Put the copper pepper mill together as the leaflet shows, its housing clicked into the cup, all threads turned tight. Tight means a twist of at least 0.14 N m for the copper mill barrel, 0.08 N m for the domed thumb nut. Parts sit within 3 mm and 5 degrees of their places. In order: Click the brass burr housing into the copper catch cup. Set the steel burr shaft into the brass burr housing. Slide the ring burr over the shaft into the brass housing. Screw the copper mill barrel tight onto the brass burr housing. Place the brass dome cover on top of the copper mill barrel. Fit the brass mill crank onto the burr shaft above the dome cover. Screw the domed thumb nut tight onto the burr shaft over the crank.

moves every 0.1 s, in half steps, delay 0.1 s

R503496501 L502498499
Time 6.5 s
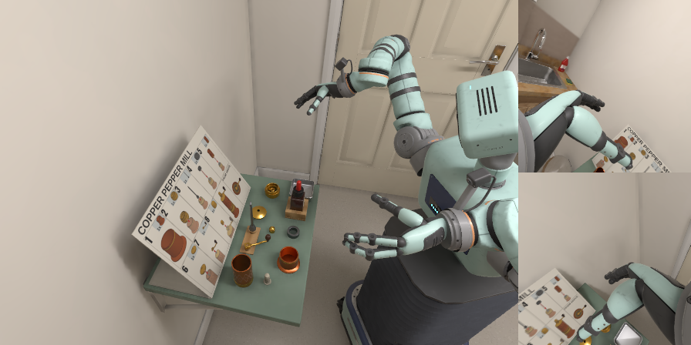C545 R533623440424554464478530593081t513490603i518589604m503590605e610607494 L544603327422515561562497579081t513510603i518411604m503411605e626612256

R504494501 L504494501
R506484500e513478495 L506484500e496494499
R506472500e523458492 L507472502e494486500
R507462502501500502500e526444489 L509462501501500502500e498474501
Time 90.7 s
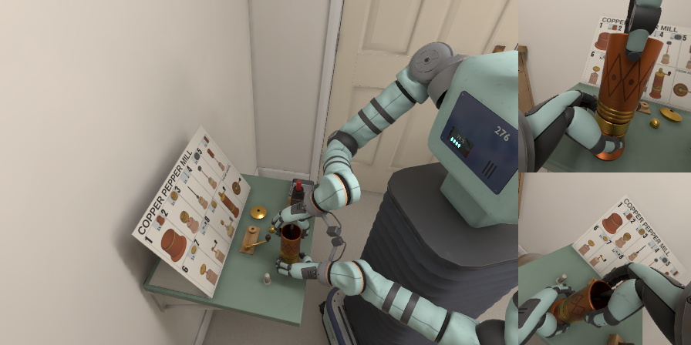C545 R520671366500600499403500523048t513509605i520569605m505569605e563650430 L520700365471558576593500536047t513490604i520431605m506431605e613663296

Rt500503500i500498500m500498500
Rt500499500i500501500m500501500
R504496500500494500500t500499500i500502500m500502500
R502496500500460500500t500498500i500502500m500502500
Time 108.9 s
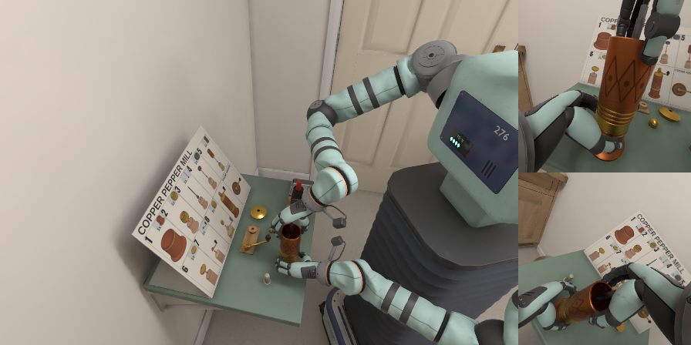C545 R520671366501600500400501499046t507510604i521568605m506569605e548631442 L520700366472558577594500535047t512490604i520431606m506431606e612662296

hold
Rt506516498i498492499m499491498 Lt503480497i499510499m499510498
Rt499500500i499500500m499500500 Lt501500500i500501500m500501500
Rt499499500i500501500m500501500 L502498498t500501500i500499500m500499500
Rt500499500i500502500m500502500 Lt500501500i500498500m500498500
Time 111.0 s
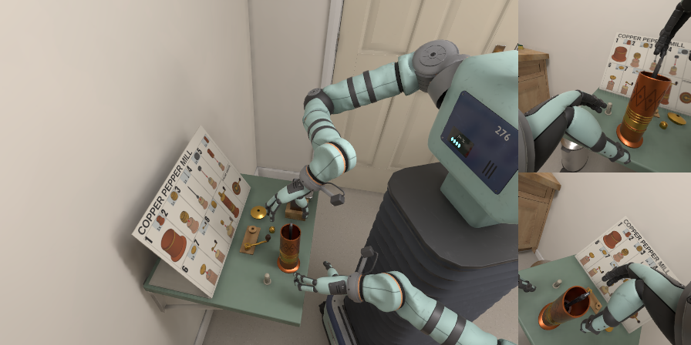C545 R518659373500600494400500500070t512498604i520581605m506581605e546626450 L535688349466558574591500542076t512505605i520417605m505416605e629660281

R473540570466500499500 L537468491500496500500
R475542566464500501500 L524480494500498500500
R477538562464500501500
R479538560464500501500
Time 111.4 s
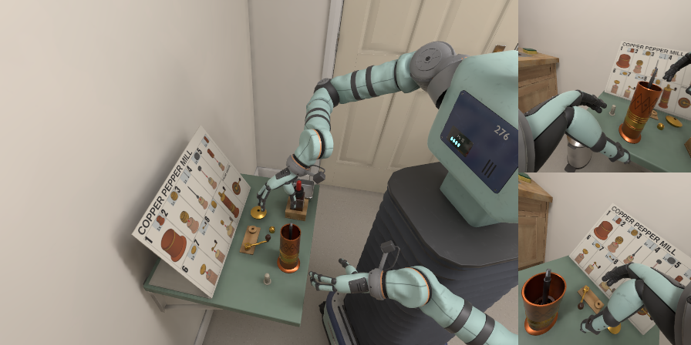C545 R512667387501595470400501500070t512498604i520581605m506581605e558630471 L542682346462558573589500546076t512505605i520417605m505416605e637659279

R480536558464500501500
R480536556464498499500
R478538558462498499500
R477540560462500499500
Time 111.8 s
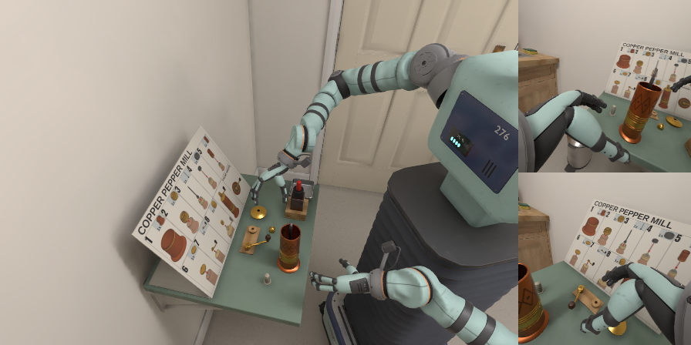C545 R507676399502584446400501499070t512498604i520581605m506581605e570630485 L542681346462557573589500546076t512505605i520417605m505416605e638659279

R477542562464500499500
R478542558466500501500
R476540554470502502500
R478538548478502502500e448452482
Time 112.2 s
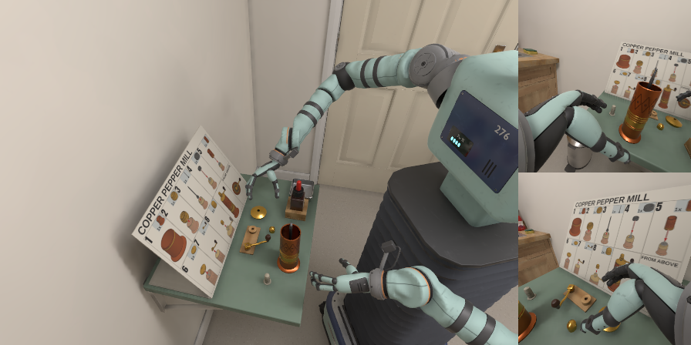C545 R502686412502567426400501498070t512498604i520581605m506581605e573625490 L542682346462557573589500546076t512505605i520417605m505416605e637659279

R483536535486500499500
R493532513492500499500
R502526494
R505516492
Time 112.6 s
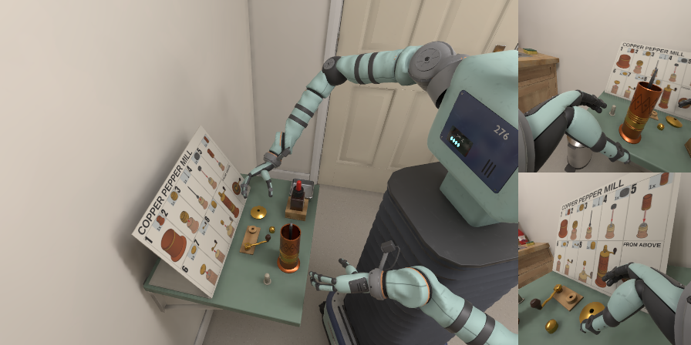C545 R498693420502558418400500498070t512498604i520581605m506581605e564620486 L542682346462557573589500546076t512505605i520417605m505416605e638659279

R504504494
hold
hold
hold
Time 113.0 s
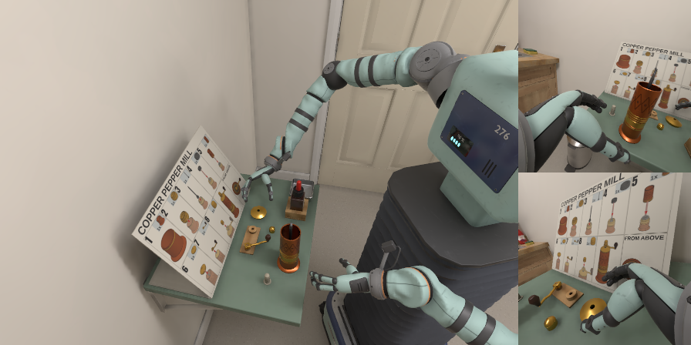C545 R498696419501557418400500499070t512498604i520581605m506581605e564622484 L542682346462557573589500546076t512505605i520417605m505416605e638659279

hold
hold
R502496498 L504496498
hold
L502498498
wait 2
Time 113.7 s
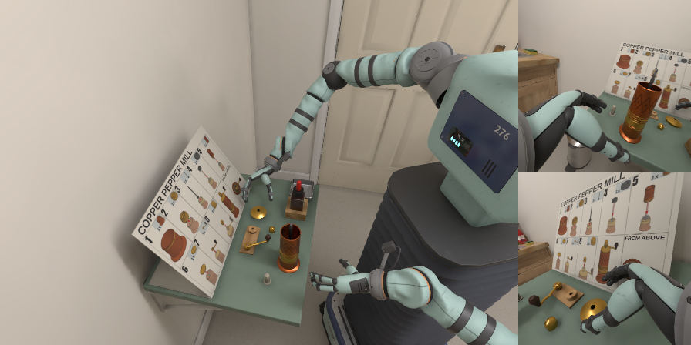C545 R498696418501557418400500499070t512498604i520581605m506581605e564622484 L542682346462557573589500546076t512505605i520417605m505416605e638659278

Rm500499500
Rt500498500i498502500m499492499
Rt500495500i496505500m498473490
Rt500493499i494507499m499459471
Rt500493499i494506499m500466463
Rm501481467
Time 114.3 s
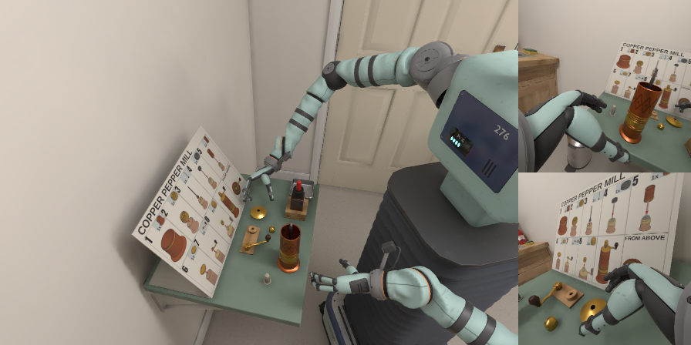C545 R498696418501557418400500499065t512494604i517586605m504556596e564622484 L542681346462557573589500546076t512505605i520417605m505416605e638659278

hold
Rm501498492
hold
hold
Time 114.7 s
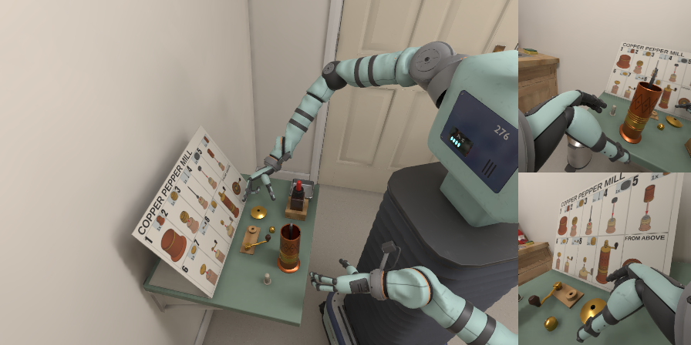C545 R498696418501557418400500499060t512489603i513587604m505537564e564622484 L542681346462557573589500546076t512505605i520417605m505416605e638659278

hold
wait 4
R503512492t500509501i500495501
R503526486500498502500
R503532482i500495501
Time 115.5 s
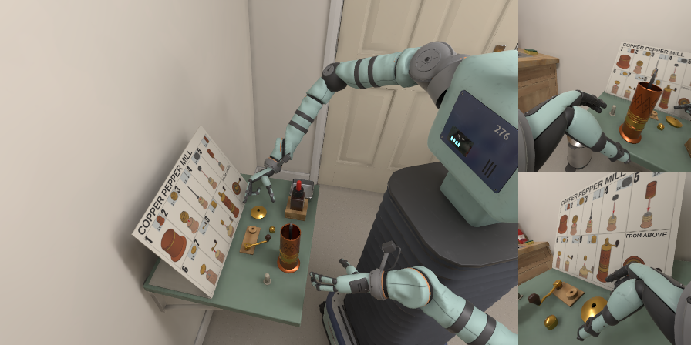C545 R498699417502557418400500498055t512493604i513584605m506537562e564623484 L542681346462557573589500546076t512505605i520417605m505416605e638659278

R502532480t500505501i500498500
R503526484502500500500t500514502i500489501m500500498
R503518490t500499500i500503498m499500500
R502508496t501508500i500499500m500500499
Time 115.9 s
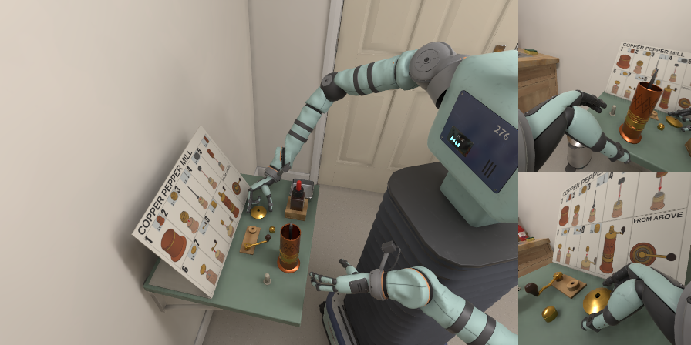C545 R498705414502557418400500497038t512504605i513572608m506537562e563629478 L542682346462557573589500546076t512505605i520417605m505416605e638659278

R502500498t501516499i500491500m500500498
Rt501529497i501477499
Rt501525496i501480498m500500497
Rt500495499i500515497m500500502
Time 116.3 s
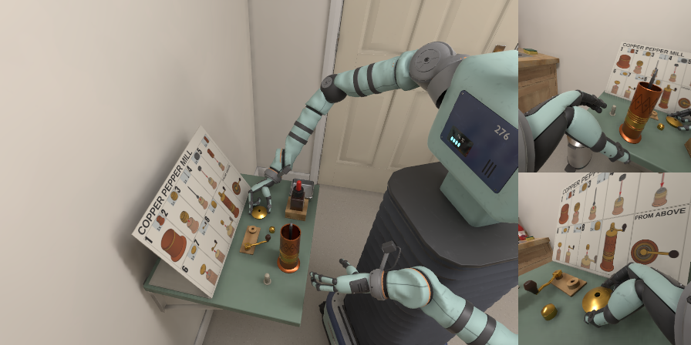C545 R498706413502558418400500498032t513508605i513568608m505537560e563630477 L542681346462557573589500546076t512505605i520417605m505416605e638659278

Rt501501499i500512498m500500502
Rt501508499i500505499m500500499
Rt501513499i500495500
Rt500512499i500492500
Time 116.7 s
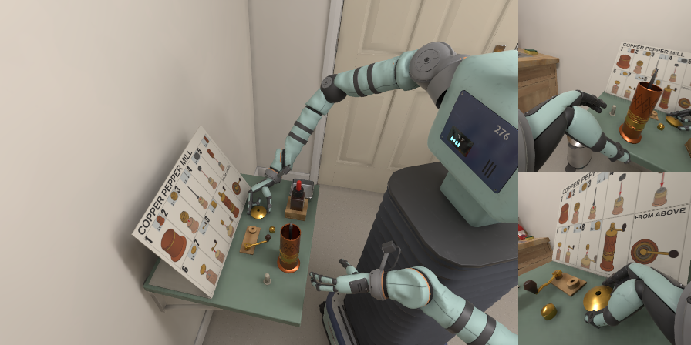C545 R498706413502558418400500498033t513510604i513574608m505537560e563630477 L542682346462557573589500546076t512505605i520417605m505416605e638659278

Rt500511499i500493499m500500497
hold
Rm500500497
Rt501511499i501491499
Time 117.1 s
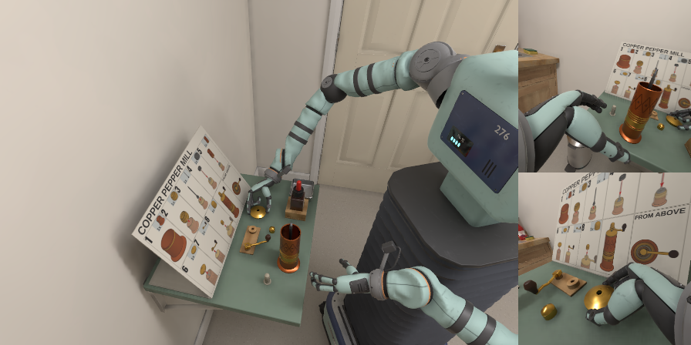C545 R498706413502558418400500498030t513512604i513573607m505537557e563630477 L542681346462557573589500546076t512505605i520417605m505416605e638659278

Rt501511498i501489499m500500498
hold
Rt500512498i500488499m500501498
R502482500
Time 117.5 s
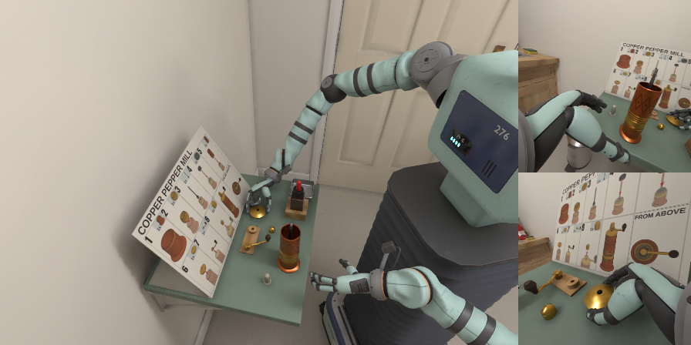C545 R498706413502558418400500498030t513513604i513573606m506537554e563630477 L542681346462557573589500546076t512505605i520417605m505416605e638659278

R502464498
R504444496
R506426496
R506410494
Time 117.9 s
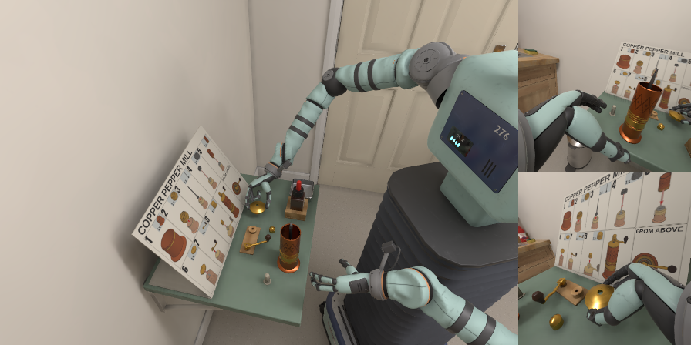C545 R498700413502558418400500498030t512513604i512573606m505538553e564626481 L542682346462557573589500546076t512505605i520417605m505416605e638659278

R507400489
R507396489
R507392489500500498500
R509394487
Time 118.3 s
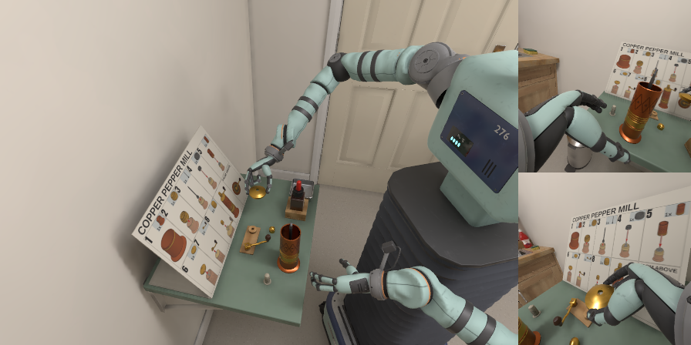C545 R499676411502558419400500498030t512513604i512573606m505538553e568618490 L542681346462557573589500546076t512505605i520417605m505416605e638659278

R511398483
R516412471
R523428458500498500500
R531450441
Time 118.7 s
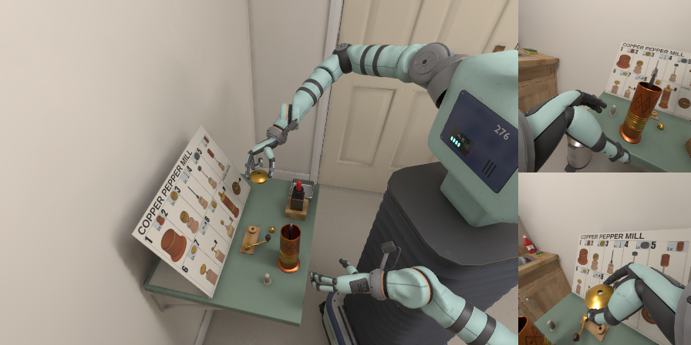C545 R501656407502559419400501498030t512513604i512573606m505538553e572613495 L542682346462557573589500546076t512505605i520417605m505416605e638659278

R538466427500500500500
R544482416
R547492410500500498500
R545496412
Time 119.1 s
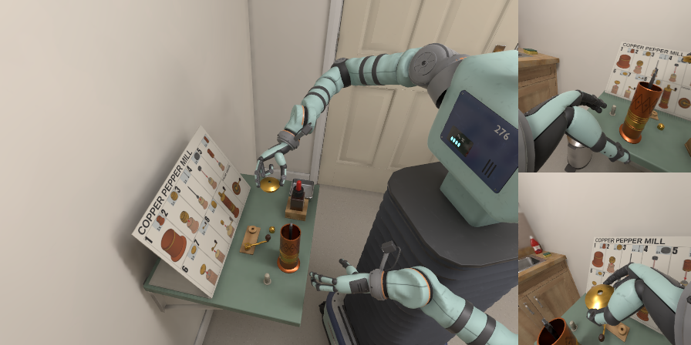C545 R509651390503559419400502498030t512513604i512573606m505538553e571623490 L542682346462557573589500546076t512505605i520417605m505416605e638659278

R542496418
R539496431e486542449
R533496441e486532455
R526502454e491528461
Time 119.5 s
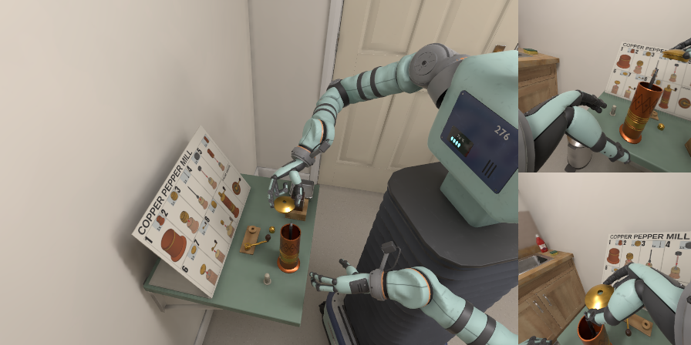C545 R518650373503559419400502498030t512513604i512573606m505538553e568635478 L542681346462557573589500546076t512505605i520417605m505416605e638659278

R519508464
R513520481
R508532493
R504532500
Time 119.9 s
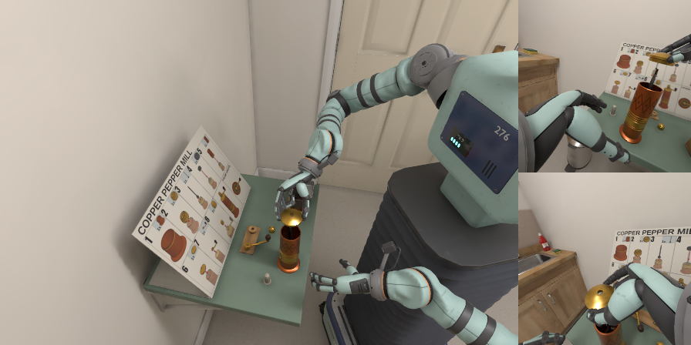C545 R521654367503559419400502498030t512513604i512573606m505538553e567641472 L542681346462557573589500546076t512505605i520417605m505416605e638659278

R502528502
R502516502
hold
hold
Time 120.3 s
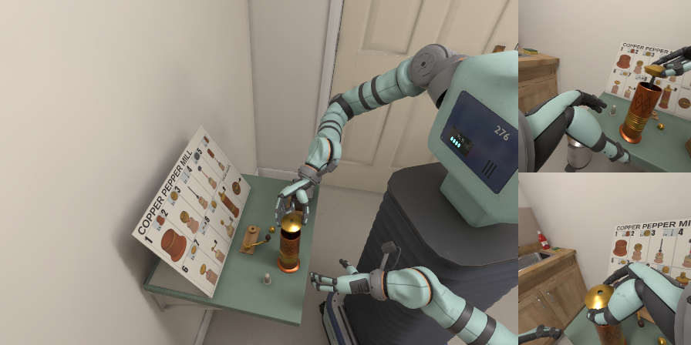C545 R521660367503559419400502498030t512513604i512573606m505538553e570644471 L542682346462557573589500546076t512505605i520417605m505416605e638659278

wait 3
R502496502
Rt502512499
hold
hold
R502500500504500500500
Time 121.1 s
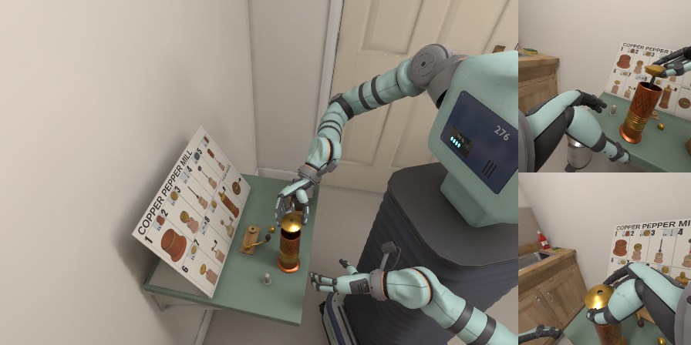C545 R521659367503559419400502498030t513513604i512573606m505538553e570644471 L542682346462557573589500546076t512505605i520417605m505416605e638659278

R500502500508500499500
R502504498
R502506500
R502506500
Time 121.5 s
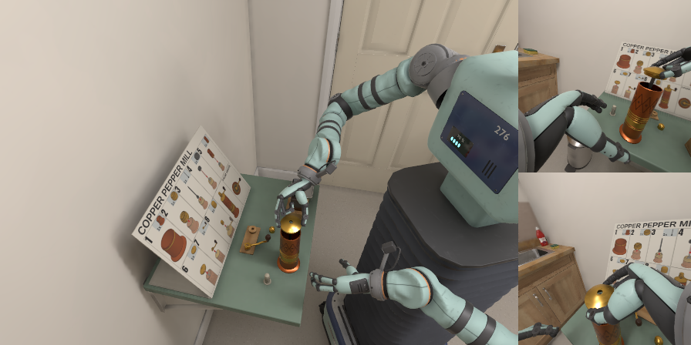C545 R521661367504562421400503498030t513513605i512573606m505538553e569644470 L542682346462557573589500546076t512505605i520417605m505416605e638659278

R502506502
R502506502
R502508502t500513498i501487500
R502508500
